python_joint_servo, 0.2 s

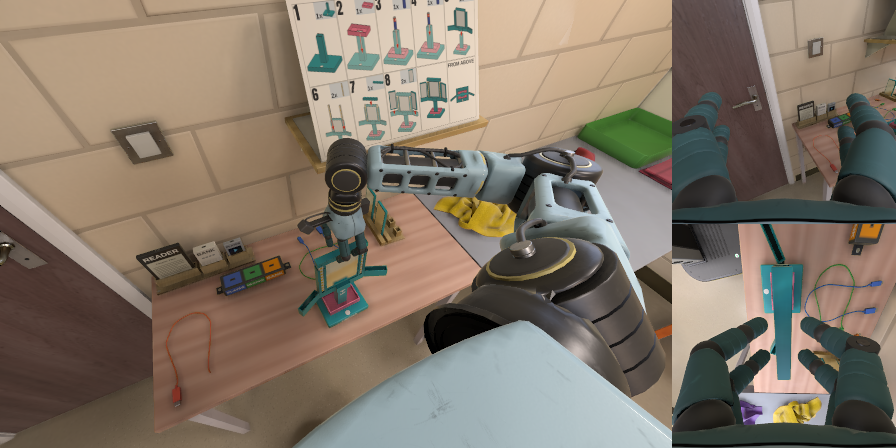R joints 38 72 -47 126 74 -91 59, 377 -282 282, 2 0 -100, 98 -20 2, 29, tips 19 -23 130, 19 23 131, -19 22 131, -19 -22 131. L joints -10 14 72 123 -73 94 -147, 336 425 477, 84 -54 -7, -54 -83 -16, 112, tips 19 66 131, 19 -66 131, -19 -66 131, -19 66 131. Torso joints 839. Base. Head -39 50. Camera 112 -49 775, 50 -41 -76, -63 -78 0
right.servo_j([0.666, 1.264, -0.821, 2.208, 1.288, -1.595, 1.037])
right.gripper.move(0.029)
right.move_thumb(0.019, -0.023, 0.130)
right.move_index(0.019, 0.023, 0.131)
right.move_middle(-0.019, 0.022, 0.131)
right.move_ring(-0.019, -0.022, 0.131)
left.servo_j([-0.178, 0.243, 1.259, 2.151, -1.272, 1.642, -2.574])
left.gripper.move(0.112)
left.move_thumb(0.019, 0.066, 0.131)
left.move_index(0.019, -0.066, 0.131)
left.move_middle(-0.019, -0.066, 0.131)
left.move_ring(-0.019, 0.066, 0.131)
torso.move(0.839)
base.move(0.000, 0.000, 0.000)
head.move(-0.682, 0.866)

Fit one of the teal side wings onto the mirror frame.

right.servo_j([0.625, 1.420, -0.758, 2.209, 1.427, -1.462, 1.038])
right.gripper.move(0.023)
right.move_thumb(0.019, -0.019, 0.129)
right.move_index(0.019, 0.016, 0.129)
right.move_middle(-0.019, 0.016, 0.129)
right.move_ring(-0.019, -0.016, 0.129)
left.servo_j([-0.179, 0.242, 1.260, 2.152, -1.271, 1.643, -2.574])
